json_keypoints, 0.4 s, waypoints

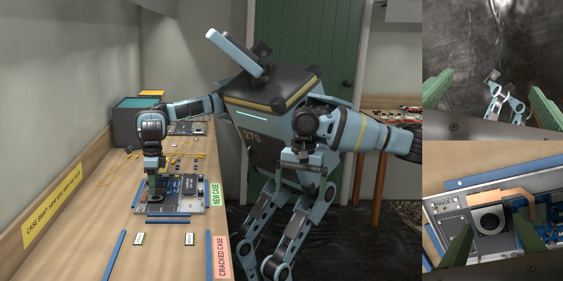R 553 -81 54, 0 0 -100, -57 -82 0, 58. L 334 389 153, 0 0 -100, 47 -88 0, 110. Base. Camera 1128 1029 591, -57 -77 -28, -80 59 1
{"right": {"points": [553.1, -80.9, 174.1, 575.6, -48.9, 54.1, 531.1, -113.1, 54.1]}, "left": {"points": [333.8, 388.9, 272.5, 364.1, 331.9, 152.3, 303.3, 446.7, 152.8]}, "base": [0.0, 0.0, 0.000]}

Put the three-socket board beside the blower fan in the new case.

{"right": {"points": [469.9, -189.9, 194.3, 483.2, -153.9, 74.1, 455.7, -226.9, 74.5]}, "left": {"points": [333.6, 388.7, 272.6, 364.0, 331.7, 152.4, 303.1, 446.6, 152.9]}}
